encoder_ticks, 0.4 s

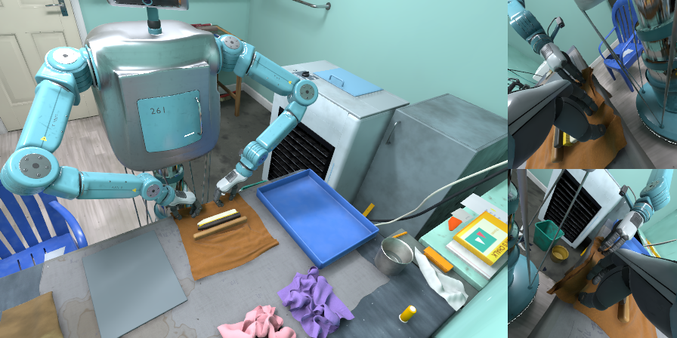R joints 70 32 -120 112 37 -25 19, 277 -33 15, 1 2 -100, 5 100 2, 29, tips 17 25 124, 21 69 126, 4 70 125. L joints 65 51 -113 115 59 -23 -17, 275 127 15, 0 -2 -100, -5 100 -2, 30, tips 15 -24 124, 21 -69 125, 4 -69 125. Torso joints 378. Base. Camera 945 -253 814, -62 46 -64, 53 84 9
2848,2414,682,3322,2471,1767,2262,29,17,25,124,21,69,126,4,70,125,2783,2631,758,3361,2725,1790,1859,30,15,-24,124,21,-69,125,4,-69,125,378,0,0,2048

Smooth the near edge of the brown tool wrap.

2851,2416,683,3328,2474,1764,2265,32,19,22,125,21,69,126,4,69,125,2788,2638,756,3369,2730,1788,1859,31,18,-23,124,21,-69,125,4,-69,125,378,0,0,2048
